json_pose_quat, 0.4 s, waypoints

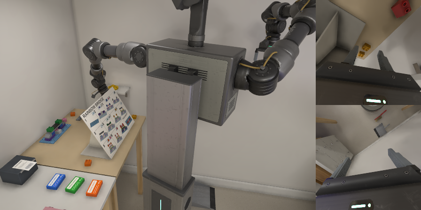R 562 -205 492, 0 0 -100, 0 100 0, 110. L 252 702 99, 26 -32 -91, 78 62 1, 57. Base. Camera -767 -365 833, 75 49 -45, 56 -83 1
{"right": {"position": [0.562, -0.205, 0.492], "rotation": [0.000, 0.000, -1.000, 0.000], "gripper": 0.110}, "left": {"position": [0.252, 0.702, 0.099], "rotation": [0.190, 0.425, 0.881, -0.088], "gripper": 0.057}, "base": [0.000, 0.000, 0.000]}

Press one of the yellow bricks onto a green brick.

{"right": {"position": [0.563, -0.205, 0.492]}, "left": {"position": [0.293, 0.648, 0.068], "rotation": [0.155, 0.640, 0.740, -0.136]}}
